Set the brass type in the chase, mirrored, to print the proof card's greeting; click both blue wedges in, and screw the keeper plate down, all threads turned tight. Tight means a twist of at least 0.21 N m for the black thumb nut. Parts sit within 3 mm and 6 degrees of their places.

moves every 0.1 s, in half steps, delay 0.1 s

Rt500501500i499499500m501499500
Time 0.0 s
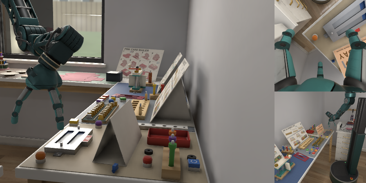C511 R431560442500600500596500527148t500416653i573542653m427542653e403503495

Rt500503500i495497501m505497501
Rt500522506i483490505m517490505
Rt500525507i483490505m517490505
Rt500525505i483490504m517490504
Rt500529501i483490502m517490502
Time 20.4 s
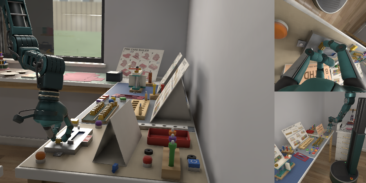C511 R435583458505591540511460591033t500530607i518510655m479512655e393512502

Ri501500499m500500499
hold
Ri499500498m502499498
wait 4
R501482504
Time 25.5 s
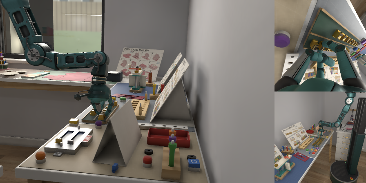C511 R461582536505591542511458590025t500529607i513507654m484509656e394520534

R497446487
R490442468
R478452438
R467470410500500500500
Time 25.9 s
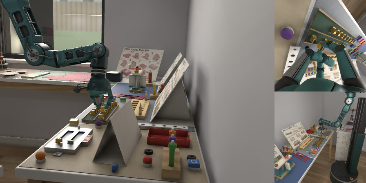C511 R460572531505591542511458590025t500530607i512507654m483510656e393520532

R460486389
R457492378
R458496374
R458500374
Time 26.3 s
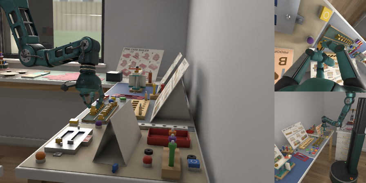C511 R451568509505590542511457590025t500530607i512507654m483510656e390520525

R456506374498502501500
R455510376
R458514379
R460518388
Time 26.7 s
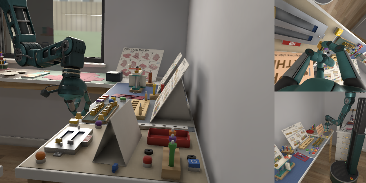C511 R442570483505591542512458590025t500530607i512507654m483510656e391518514

R466518406
R474518427
R485524455
R494532478
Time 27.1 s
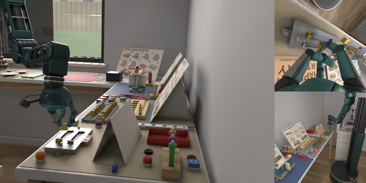C511 R436574465505590542512457590025t500530607i512507654m483510656e391515505

R498530493
R501520498
R500508500498500499500
hold
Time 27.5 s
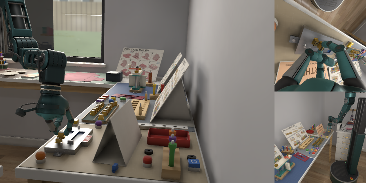C511 R435579463505591542512458590025t500530607i512507654m483510656e391514505

R500500500498500499500
hold
hold
hold
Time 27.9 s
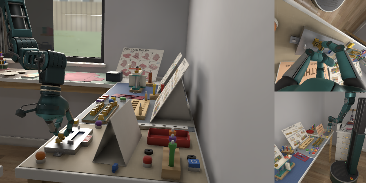C511 R435579463505591541512459590025t500530607i512507654m483510656e391514505

R496502501500516494500
R491504502499528489500
R491506502498524491500
R496504501
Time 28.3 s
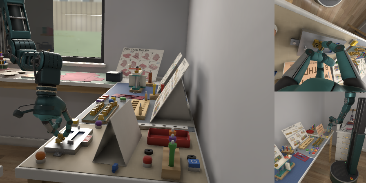C511 R434580463515591539522459588025t500529607i512507654m483510656e388517508

R499506502
R502508501
R502510499
R501508498
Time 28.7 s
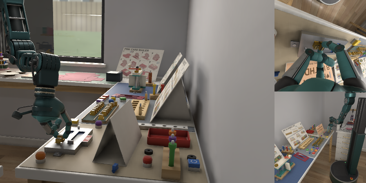C511 R434582463516591539522459588025t500530607i512507654m483510656e388517508

R499506496
R497502495
hold
R500500500
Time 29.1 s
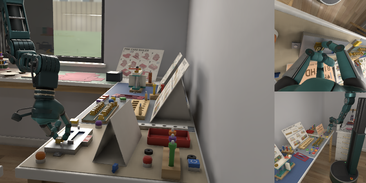C511 R434582462516591538522459588025t500530607i512507654m483510656e388516507

hold
hold
Ri506503500m495503500
Ri507504500m492504501
Ri507504499m491505500
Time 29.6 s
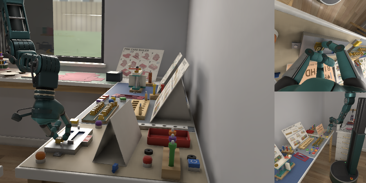C511 R434583462516591538522459588028t500530607i513508653m481511656e388516507

Ri507504500m494503500
Ri502501500m499500498
Rm502499497
hold
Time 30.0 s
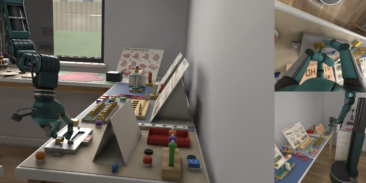C511 R434583462516591538522459588036t500530607i519511653m477514654e388516507

Rm501500498
hold
Ri500500499
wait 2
Rm505497500
hold
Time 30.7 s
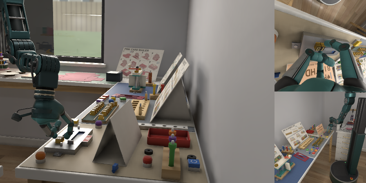C511 R434583462516591538522459588035t500530607i519511652m477513653e388516507

hold
hold
hold
Rm501500499
hold
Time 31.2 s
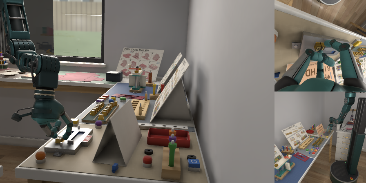C511 R434583462516591538522459588032t500530607i519511652m481511653e388516507

Rm501499498
hold
hold
Rm501500500
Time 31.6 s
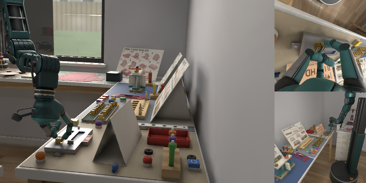C511 R434583462516591538522459588032t500530607i519511652m482511651e388516507

Rm500500502
R500498500
R499484502500502500500m499500503
R500468508501506498500m500500501
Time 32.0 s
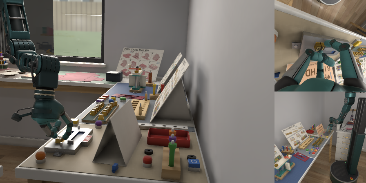C511 R434582462516591538522459588032t500530607i519511652m481511653e388516507

R504464530499522498500m500500499
R507470558499540498500
R512480594501562496500
R515488618502578494500
